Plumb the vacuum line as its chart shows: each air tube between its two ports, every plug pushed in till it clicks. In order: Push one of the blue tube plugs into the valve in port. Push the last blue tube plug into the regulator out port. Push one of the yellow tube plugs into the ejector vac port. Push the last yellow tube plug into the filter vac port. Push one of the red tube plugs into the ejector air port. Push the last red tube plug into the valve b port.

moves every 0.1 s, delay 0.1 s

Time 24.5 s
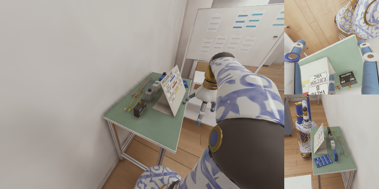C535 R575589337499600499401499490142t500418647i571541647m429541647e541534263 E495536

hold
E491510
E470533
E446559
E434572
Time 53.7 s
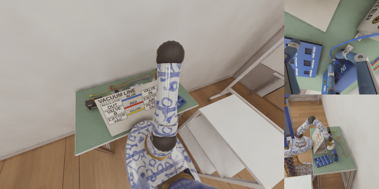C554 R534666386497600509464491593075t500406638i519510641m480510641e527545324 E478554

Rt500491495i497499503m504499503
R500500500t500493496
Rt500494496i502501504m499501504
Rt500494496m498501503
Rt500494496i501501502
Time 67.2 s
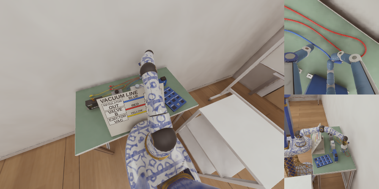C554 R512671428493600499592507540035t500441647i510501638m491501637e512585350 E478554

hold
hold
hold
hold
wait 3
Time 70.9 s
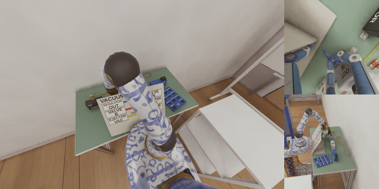C554 R454666348496599510464490593038t500437647i510501638m491501637e489541300 E478554

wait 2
R503499503504501502500
R505498506507502503500
R506498506507502503500
R505500506505502502500
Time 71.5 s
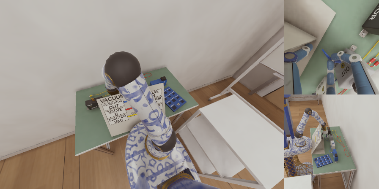C554 R455666350494599515466484593038t500437647i510501638m491501637e490540299 E478554

R504503507
R503504507501500500500
R500503506
R498502505501499500500
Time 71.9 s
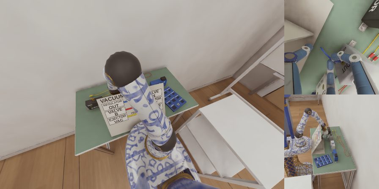C554 R456666353493598519467480592038t500437647i510501638m491501637e490540299 E478554

R497502506502499500500
R497502508502498501500
R496502510502497501500
R495501512502498501500
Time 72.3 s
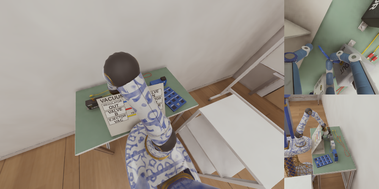C554 R456667355492597521465478591039t500437647i509496636m491496635e489541301 E478554

R494500513502499501500
R494500513
R495501513
hold
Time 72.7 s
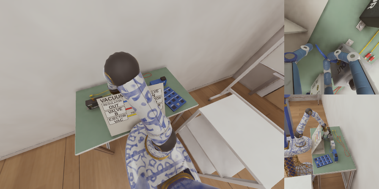C554 R454667357491597522464476590044t500437647i510491633m491490632e489542302 E478554

R498501506
R500501501
R502502497500501500500
R502500495499501500500
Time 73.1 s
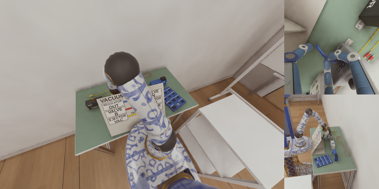C554 R455667357491597523464476590042t500436647i510493635m491493634e489541301 E478554

R501500497499501500500
R501500499t500504499i491502496
Rm509501496
Rt500502499
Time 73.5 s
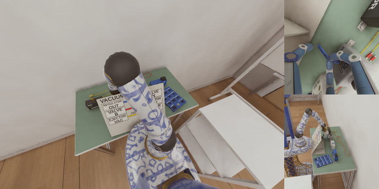C554 R456667355491597522465476591037t500439647i509499637m491499636e489541300 E478554

R500500501499500501500t500497500
R500501502497499506500i490500495
R500501504496499513500
R500501506496500517500
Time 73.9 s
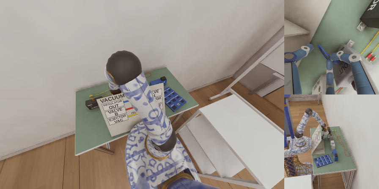C554 R456668355488597520465477591038t500438646i509499637m491499636e492541303 E478554

R499499507496500517500
R497499509498500512500
R496499511501500507500
R495499511502500504500
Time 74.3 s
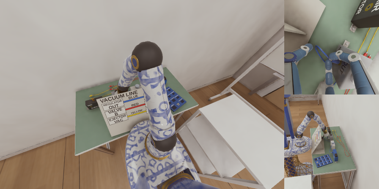C554 R454668357467593515471475592040t500437646i510494635m491494634e508541316 E478554

R496500511502501503500
R496500510502501502500
Ri491507498m508508499
R498500504500500500500i490507498m509508499
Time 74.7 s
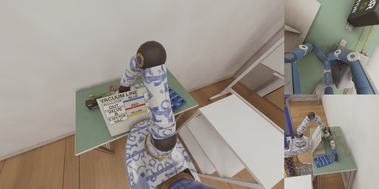C554 R454668359465592517472472592043t500436646i510492634m491491633e510542317 E478554

R501500499498499498500t500502500
R502500494496499495500t500503500
R502500492497499494500
R501500494498499495500
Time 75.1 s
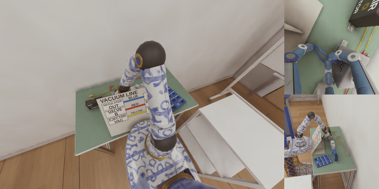C554 R454668357468593515471475592038t500438646i510496636m491496635e508541315 E478554

R501500497
hold
hold
Rt500492501i508505502m491505503
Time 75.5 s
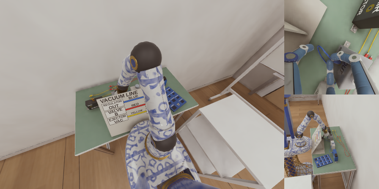C554 R455668355471595513469478592036t500440646i509500638m491500636e506540313 E478554

Rt500488499i508504499m490505501
Rt500479495i508504499m491504500
Rt500475491i511507502m488508503
Rt500479492i503504505m498504505
